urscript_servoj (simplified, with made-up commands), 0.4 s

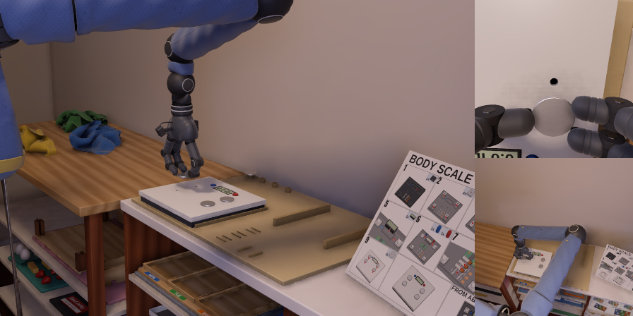R joints 96 17 -111 108 -69 -3 89, 673 32 84, 4 2 -100, -1 100 2, 29, tips 0 -28 159, 15 24 161, -15 23 161. Torso joints 804. Base. Camera -240 -1405 588, 59 77 -26, 80 -61 2
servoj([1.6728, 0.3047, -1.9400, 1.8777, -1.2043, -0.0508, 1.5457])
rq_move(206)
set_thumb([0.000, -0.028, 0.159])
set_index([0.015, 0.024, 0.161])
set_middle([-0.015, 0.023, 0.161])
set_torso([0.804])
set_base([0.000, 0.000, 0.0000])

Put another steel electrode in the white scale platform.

servoj([1.6543, 0.3010, -1.9452, 1.8744, -1.1998, -0.0591, 1.5452])
rq_move(230)
set_thumb([0.000, -0.022, 0.157])
set_index([0.015, 0.017, 0.158])
set_middle([-0.015, 0.018, 0.158])
set_base([0.000, 0.000, 0.0002])
